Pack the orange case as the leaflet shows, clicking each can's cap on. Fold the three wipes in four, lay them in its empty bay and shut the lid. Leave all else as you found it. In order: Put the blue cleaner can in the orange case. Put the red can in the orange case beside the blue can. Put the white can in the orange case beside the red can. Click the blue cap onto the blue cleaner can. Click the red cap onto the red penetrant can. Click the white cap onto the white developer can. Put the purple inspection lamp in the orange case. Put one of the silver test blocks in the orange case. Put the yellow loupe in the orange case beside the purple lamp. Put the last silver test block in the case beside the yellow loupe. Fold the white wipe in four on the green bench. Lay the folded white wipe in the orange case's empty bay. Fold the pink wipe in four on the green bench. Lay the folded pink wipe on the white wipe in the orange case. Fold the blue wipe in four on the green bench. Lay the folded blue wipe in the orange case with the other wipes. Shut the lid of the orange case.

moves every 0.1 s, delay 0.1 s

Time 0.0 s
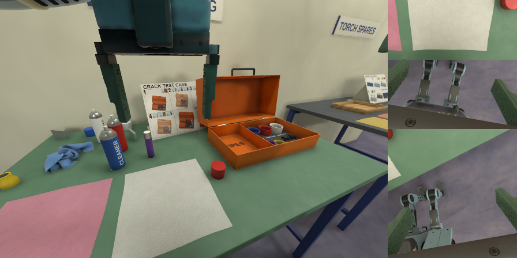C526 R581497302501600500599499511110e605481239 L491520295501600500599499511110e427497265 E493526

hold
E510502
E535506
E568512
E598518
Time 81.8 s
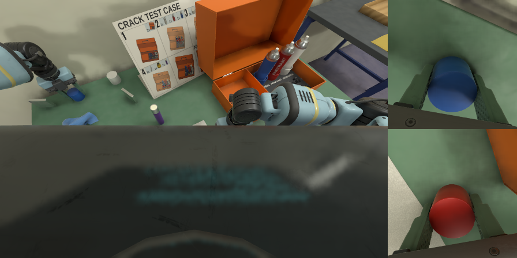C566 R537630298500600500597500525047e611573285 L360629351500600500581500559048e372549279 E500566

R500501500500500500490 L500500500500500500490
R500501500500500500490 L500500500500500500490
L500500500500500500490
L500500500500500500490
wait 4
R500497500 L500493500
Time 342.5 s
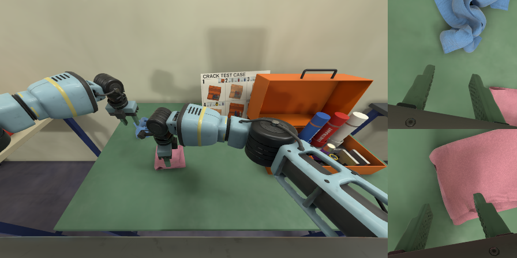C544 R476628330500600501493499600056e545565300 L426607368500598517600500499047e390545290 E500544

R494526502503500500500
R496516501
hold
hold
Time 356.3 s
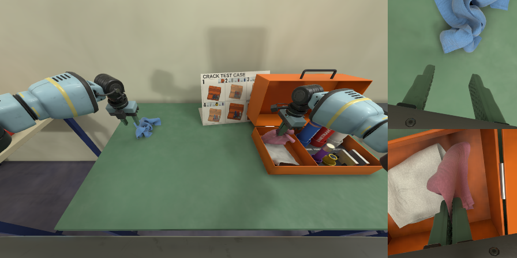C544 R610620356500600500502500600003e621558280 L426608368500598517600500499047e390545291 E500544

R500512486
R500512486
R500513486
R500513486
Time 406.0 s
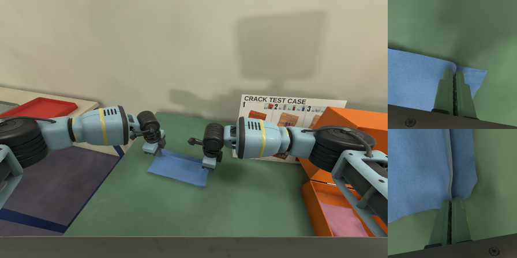C544 R520638326502600507526493596002e589566298 L459635342502600507526493596002e398557295 E500544

R500501502509500498500 L502501504509500498500
R501501502508500498500 L502501504509500498500
R500500503508500498510 L502501504508500498510e494498497
R500500504506500498507 L502500505506500498507
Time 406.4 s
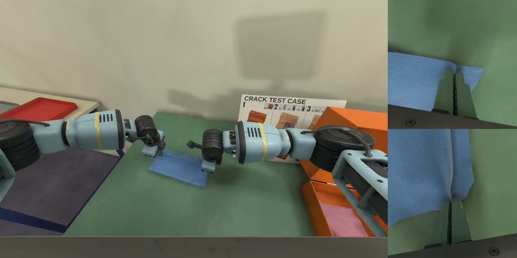C544 R521638327505598519525480595002e589566298 L460636344505598520525480595003e395557293 E500544

R501499505504500499518 L502499506504500498513
R502499506 L501498507502500499500
R502499507501500500520 L501499507501500500523
R502498508 L502498507
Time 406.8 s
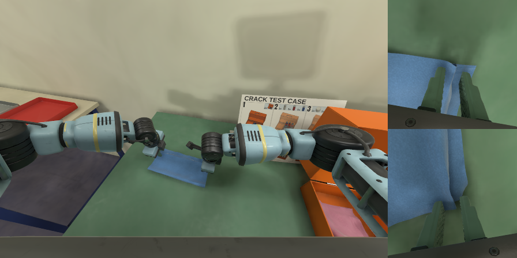C544 R521638329507597524525475594028e589566298 L460635346506597525525474593029e396557293 E500544

R501498507500500500505 L502498507500500500504
R501499505 L502498506
R501499504 L502499504
hold
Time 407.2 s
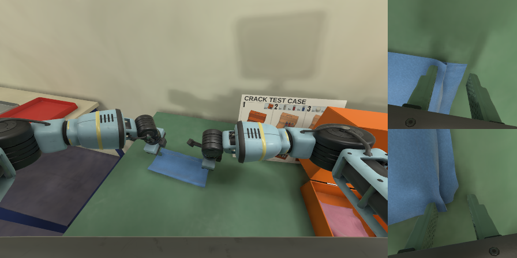C544 R522637332507597524525475594040e589565298 L461635349506597525525474593040e397557294 E500544

hold
hold
R499498498497500501500e499496501 L498498499498500501500
R497496496494500501500 L497496497494500502500
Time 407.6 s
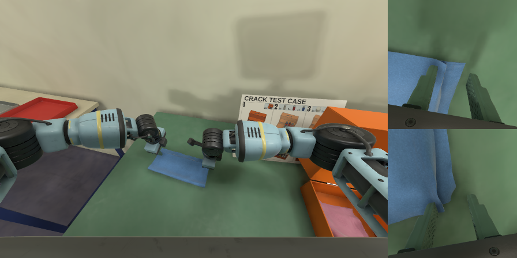C544 R522637332507597525525475593040e589565298 L461634349506597525525474593040e397557294 E500544

R495493494491500502500 L497494496491500502500
R495493492489500503500 L497493494488500503500
R496495491488499503500 L497494492487500503500
R497498491487499503500 L498497490487500503500
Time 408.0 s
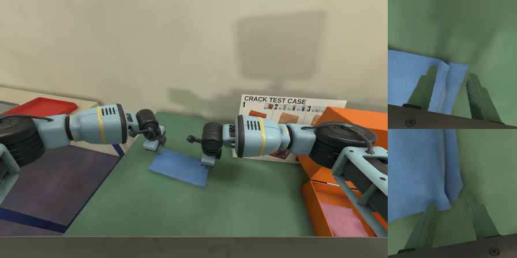C544 R520634330503599512526487596040e588564299 L460632347503599513526487596040e399555296 E500544

R497500490487500503500 L497501490487500503500
R497501490488500503500 L497501490487500503500
R498501492490500502500 L497501492490500503500
R499501495492500502500 L499500494493500502500
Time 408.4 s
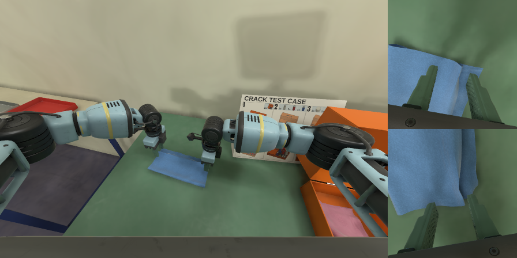C544 R518634325498600492526508596040e587566299 L459632343498600491526509596040e405555298 E500544

R499501497 L499500497496500501500
hold
hold
hold
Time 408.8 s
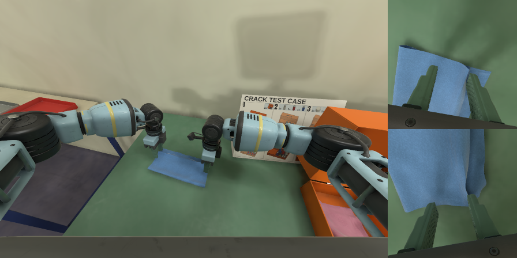C544 R518634324496599487526514596040e587566299 L458632342497599487526514596040e406556298 E500544

L501502500
R500502499 L501503500500500501500
R500504499 L500504500
R500504499 L500504499
R499504498 L499505498
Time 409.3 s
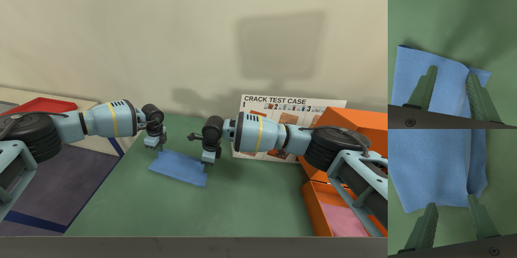C544 R518635324496599487526514596040e587567298 L458633342496599487526514596040e406556299 E500544

R499504497 L499504497
R499504497 L499504496
R499503497 L499504496
R499504496 L499504496
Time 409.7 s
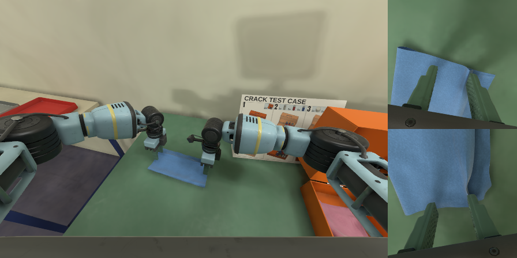C544 R518637323496599487526514596040e587568298 L458635340496599487526514596040e405557298 E500544

R499505496 L499504497
R500505497 L499504497
R500504498 L499504497
R500503498 L500503498
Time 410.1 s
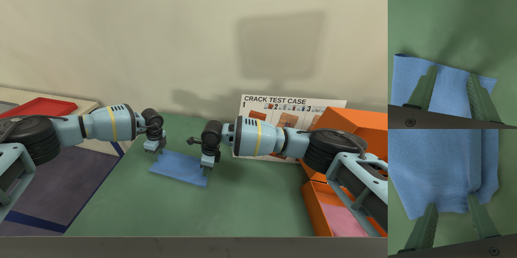C544 R517638321496599487525514596040e587569298 L458636339496599487526514596040e405558298 E500544

R499502498 L500503498
hold
R500502500 L499503499
hold
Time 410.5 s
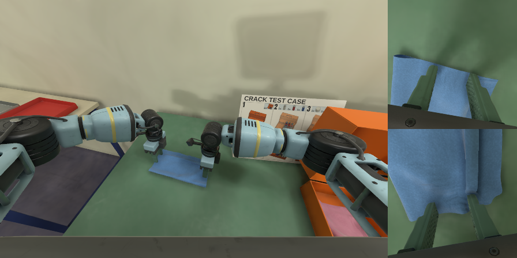C544 R517639321496599487526513596040e587569298 L458637339496599487526513596040e404558298 E500544

hold
R500499500499500499500 L499501499
R500496501 L500499500
R498494503500500500500 L500496502
R497493506502500500500 L502495504501499500503
